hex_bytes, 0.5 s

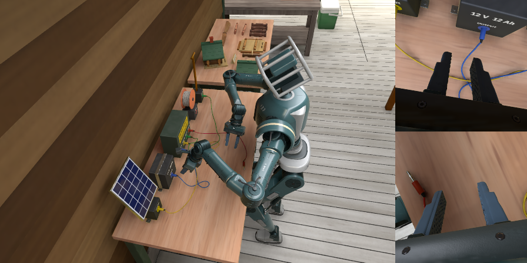R 83 1205 1124, -24 86 -45, -89 -1 45, 44. L -170 1114 896, -50 85 12, 25 1 97, 27. Base. Camera 1298, -6 69 72, 100 9 0

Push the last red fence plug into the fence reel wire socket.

86B4A0942A317F346C99D800800800800800800C1D800800800
